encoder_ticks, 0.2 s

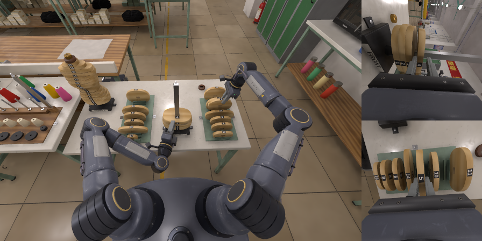R joints 38 75 75 56 106 -88 -75, 621 -282 142, 0 26 -97, 100 0 0, 16. L joints 29 93 32 129 -32 -97 22, 457 25 141, 96 -26 -4, 4 -1 100, 25. Torso joints 533. Base. Camera 46 -4 786, 56 -2 -83, -3 -100 0
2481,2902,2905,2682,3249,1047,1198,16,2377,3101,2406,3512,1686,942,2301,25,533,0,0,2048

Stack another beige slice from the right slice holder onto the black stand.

2462,2848,2926,2669,3279,998,1206,0,2409,3021,2497,3600,1821,975,2284,31,533,0,0,2048
